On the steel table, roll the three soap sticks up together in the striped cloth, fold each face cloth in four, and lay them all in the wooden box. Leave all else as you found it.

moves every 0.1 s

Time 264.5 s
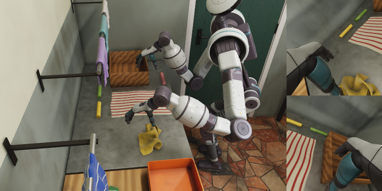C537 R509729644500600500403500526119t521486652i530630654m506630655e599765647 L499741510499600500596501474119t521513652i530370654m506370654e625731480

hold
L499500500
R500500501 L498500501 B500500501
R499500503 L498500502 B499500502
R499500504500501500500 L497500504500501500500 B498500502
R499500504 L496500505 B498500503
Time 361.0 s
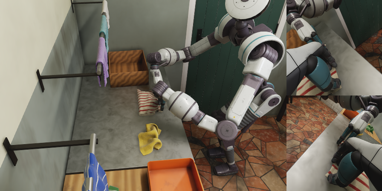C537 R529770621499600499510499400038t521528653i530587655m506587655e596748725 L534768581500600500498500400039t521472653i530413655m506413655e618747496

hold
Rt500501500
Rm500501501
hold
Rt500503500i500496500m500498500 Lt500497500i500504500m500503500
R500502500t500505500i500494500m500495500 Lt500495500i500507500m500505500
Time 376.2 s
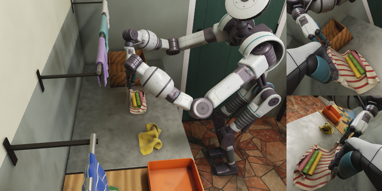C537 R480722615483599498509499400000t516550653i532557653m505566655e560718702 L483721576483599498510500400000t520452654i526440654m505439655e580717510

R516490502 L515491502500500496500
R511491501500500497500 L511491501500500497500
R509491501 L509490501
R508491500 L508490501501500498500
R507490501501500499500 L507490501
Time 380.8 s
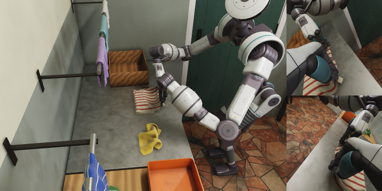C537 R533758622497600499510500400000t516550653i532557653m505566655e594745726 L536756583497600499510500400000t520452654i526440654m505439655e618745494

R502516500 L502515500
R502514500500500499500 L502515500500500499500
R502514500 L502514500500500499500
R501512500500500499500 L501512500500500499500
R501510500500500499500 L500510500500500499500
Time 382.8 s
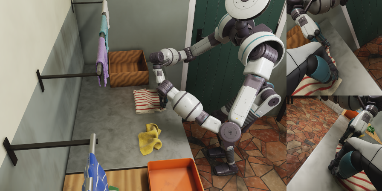C537 R534769622500600499510499400000t516550653i532557653m505566655e598749726 L538768583500600500510500400000t520452654i526440654m505439655e623748495

hold
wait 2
R500501501t507525491i496489495 Lt504473490i502514495
R500501502t506514494i497497498m501497497 L500500499t503483494i503506498m501500498
R500501503t506494499i499514502m501511499 L501500497t502505499i503489501m501485500
R500501503t507479501i500525501m501515499 L501501497t502517499i501477500m501478500
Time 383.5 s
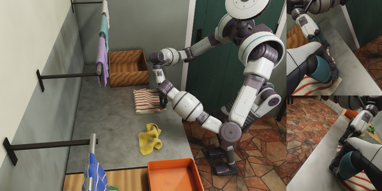C537 R534770623500600499510499400000t516550652i530561654m505569654e599749727 L538768583500600500510500400000t520451653i529436655m506435654e623748494

R500500503t506477501i500525501m501515499 L501500497t501521500i501479500
R501500504t501484501i500523500m501515500 L501500496i501483500m500486500
R501500504t500495500i499516499m501512500 L501500496i501493500m500491500
R500500504i499512499 L501500496t500502500m500496500
R500500504m500503499 L501500497
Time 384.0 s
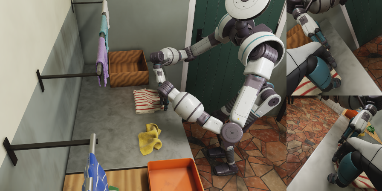C537 R535770625500600499510499400044t521529653i529593653m506593654e600748728 L539768581500600500510500400039t521471653i530413655m506412654e624748493

R500500504i500502500m500500499 L501500497
R500500504i500499501m500498500 L501500497m500501500
R500500503i500497501m500496500 L501500497
R501500502i500496501m500495500 L501500497
R500500502i500495500m500496500 L501500498
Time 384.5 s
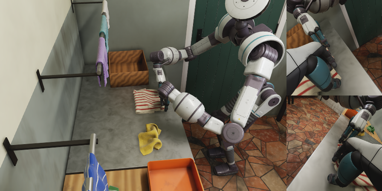C537 R535770626500600499510499400042t521529653i530592654m506590654e601748730 L539768579500600500510500400038t521472653i530413655m506413654e625748492

R500500501i500496500m500497500
Ri500496500m500497500
hold
Ri500498500
Rm500500501
R500498500 L500498500
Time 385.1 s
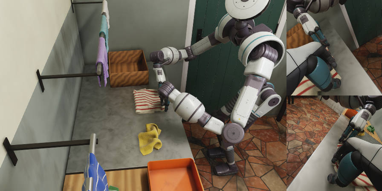C537 R535770627500600499510499400037t522529653i530587654m506586655e601748730 L539768579500600500510500400038t521472653i530413655m506413654e625747492

R500492501500501500500 L500492499500499500500
R499485501500502500500 L499485499500497500500
R498479501500503500500m500501500 L498480499500496500500
R498476501500505499500 L498479499500496500500
R498475502500506499500 L498482499500495500500
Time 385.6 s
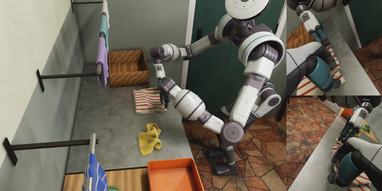C537 R534760627500600500504499400038t522529653i530587654m506587655e598746731 L539760578500600500515500401038t521472653i530413655m506413654e624745491

R497476502500506500500 L498486500500493500500
R495476502500508501500i500500501 L498491501501492500500
R494477503499510500500 L497493501502490501500
R492478505499511500500m501501499 L497495502502488501500
R490478505499513501500 L497495504503486501500e510509503
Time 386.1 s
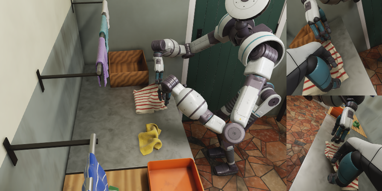C537 R531748629500600499487499401038t522529653i530587655m506588654e596743732 L537755579499600503533503406038t521472653i530413655m506413654e625746490

R487478506498515501500i500500499 L497496505504484502500
R486478506498516501500 L496497506504483503500
R486478506498516501500m500499500 L496496506504482503500
R486479506498516501500 L497497507505482503500
R485480506498517501500e497500498 L497498508504481503500
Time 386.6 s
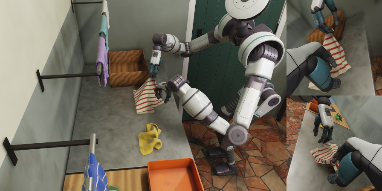C537 R523736632497600496458495409038t522529653i530587654m506588654e594740733 L535753583493599510561512422038t521472653i530413655m506413654e632752493

R485481505498516501500 L497499509504481504500
R486482505498515501500m499499500 L497500509503482504500
R487484505498514501500 L498500508502483504500
R488486504498513501500 L498500509502485504500
R488487504498512501500i500501500m500499500 L498501510501485504500e510518523
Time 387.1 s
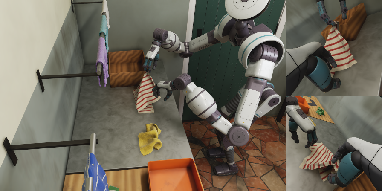C537 R516728634495600493436491423038t522529653i530587654m505588654e592740732 L533752587483598512581521446038t521472653i530413655m506413654e638760500

R488487503498511502500 L498502511500485505500e509519527
R489487503499510502500 L498503512500485505500
R489488502499510502500 L498504513500484505500
R488488502498510502500 L498505513500484506500
R489489502498510503500m501499500 L498505514500484506500
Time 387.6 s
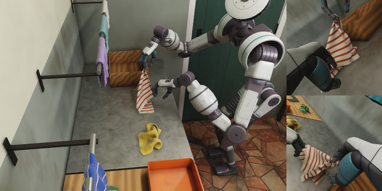C537 R509721635491599491423487437038t521529653i530588654m505587655e589739729 L531754593471596507591529471038t521472653i530413655m506413654e643770515

R489489502499510503500 L498506515501485506500
R490490502499509503500 L498505516500485506500
R490491502499509503500i499499501 L498506515500486506500
R491491501499508503500 L498506514500487505500
R492492501499507502500 L499506513500488505500
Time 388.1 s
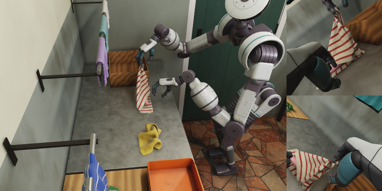C537 R504716636484598491415482451038t521529653i529588655m506587655e587738727 L529756600461592501592539496038t521472653i530413655m506413654e649778534

R492493501499506502500 L499505512500489505500e507508526
R493495501499505502500i500499499 L499504510500491504500e501503513
R495497500499504502500 L498503508500493503500e495499503
R497498500500503501500 L499502505500495502500e495498499
Rm499500500 L500503503
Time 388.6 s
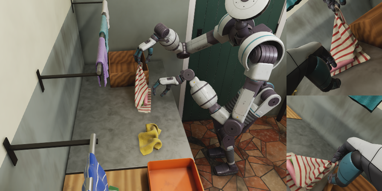C537 R501714637482598491412479458037t521529653i530587655m506587655e585738725 L529757604456590496589544509038t521472653i530413655m506413654e649780541

R500499500
hold
hold
hold
Rm501501500 Lt515493501i501487501m500495502
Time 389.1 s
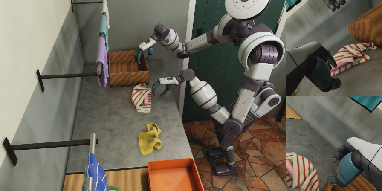C537 R501714637482598491412479458037t521529653i529587655m505587655e585738725 L529758604456590496589544509038t522471653i530412655m506413654e649780541

Lt547471492i502462498m499478504
Lt562447474i505432482m499437498
Lt546431454i506434471m500417480
Lt504428446i505454471m501430469
Lt487452463i503479482
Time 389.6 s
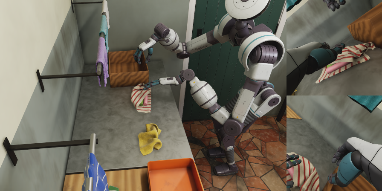C537 R501714637482598491412479458038t521529653i529587655m506588655e585738725 L529757604456590496589544509041t586385600i536328626m506319635e649780541

Li501491491m501486486
Lt491494497i501496495m500495494
hold
L502506500500501500500t498499500m500499499
L505513500500503500500
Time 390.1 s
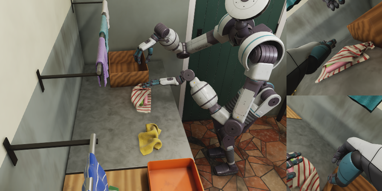C537 R501714637482598491412479458038t521529653i529587655m506588655e585738725 L529759604456590496590544508036t573372592i538322619m506311626e650780540

L507519500500504499500
L507522500500505499500t500500499
L507525500500505499500e515498483
L507526500500504499500t499500500e515498483
L505524499500503499500
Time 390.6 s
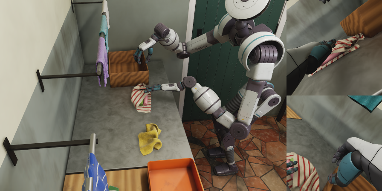C537 R501714637482598491412479458038t521529653i529587655m506588655e585738725 L533771605458591499591542500036t573372592i538322619m506310626e658780533

L504521500
L501518500
L500517500
L499514499
L499511499
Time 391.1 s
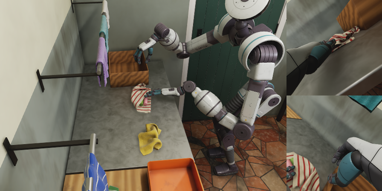C537 R501714637482598491412479458038t521529653i529587655m506588655e585738725 L533780604458591500591542500035t572372592i538322619m506311626e663780532

L497507500
L496503500
L492501500
L489501500i500501501m500502502
L486502500e486499499
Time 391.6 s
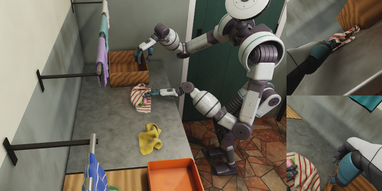C537 R501714637482598491412479458038t521529653i529587655m506588655e585738725 L529781604457590500590543500036t572372592i538322618m506310625e661780532

L484502500i500502502m500501502
L483501500m500501502
L483501500i500502503
L484501500
L485501500
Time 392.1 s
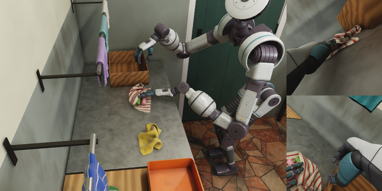C537 R501714637482598491412479458038t521529653i529587655m506588655e585738725 L521781605457590500590543500036t572372592i538323620m506308624e654779533

L486502500i500500499m500504504
L486502500
L486502500
L486503500m499504504e487497499
L486503500
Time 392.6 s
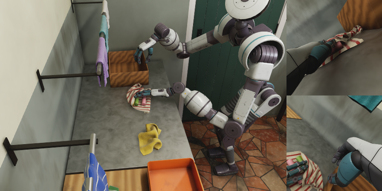C537 R501714637482598491412479458038t521529653i529587655m506588655e585738725 L514781605457590500590543500035t572372592i538321617m506312627e648778535

L486503499i499502503
L487503500
L488502500i499502503m500501502
L489502500t499499500
L490502500i500501502
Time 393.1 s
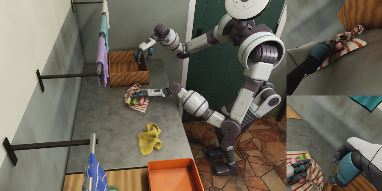C537 R501714637482598491412479458038t521529653i529587655m506588655e585738725 L507782605457590500590543500035t572372592i537323620m506310626e643777536

L492502500t499500500m501502502
L495502500t501500500i501500500
L497502500t501500500i500502502
Lt501500500
Li500499499
Lt501501500i500499499
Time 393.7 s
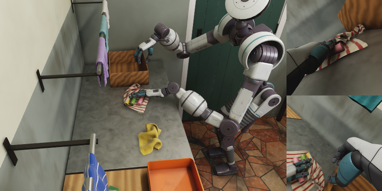C537 R501714637482598491412479458038t521529653i529587655m506588655e585738725 L505782605457590500590543500035t574372591i537324621m506311626e641777536

Li500499498
Lt499500500i500500499
hold
hold
Lt498499501
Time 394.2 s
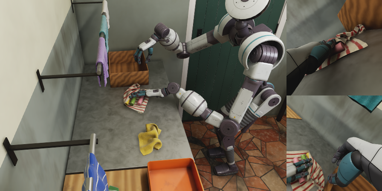C537 R501714637482598491412479458038t521529653i529587655m506588655e585738725 L505782605457590500590543500035t573372591i538323619m507310626e641777537

L500500500
L499496500
L499492499t499500501
L499486499t501500500m500501501
L499483498m500499499
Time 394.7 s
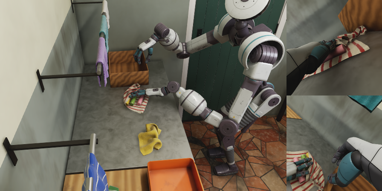C537 R501714637482598491412479458038t521529653i529587655m506588655e585738725 L505779604458591500591542500034t572372592i538323619m507313628e640777536

L498481498501500498500t502501500m500498498e488495496
L498482496t501500500
L496481492500501497500t499500500
L494482487499503495500
Ri500501500 L491480480499504492500t500499500
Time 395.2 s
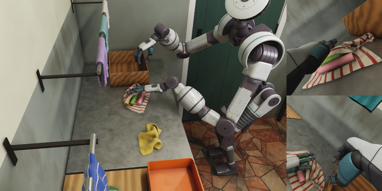C537 R501714637482598491412479458038t521529653i529587655m506588655e585738725 L504769601462593500593538498036t575373592i538323619m507311626e633773533

L489479474500505490500t498499500i500500501
L488478469500506488500
L488480468499506487500t498499500
L488481469499506488500t500499500
L489483472500505489500t499500500e475477480
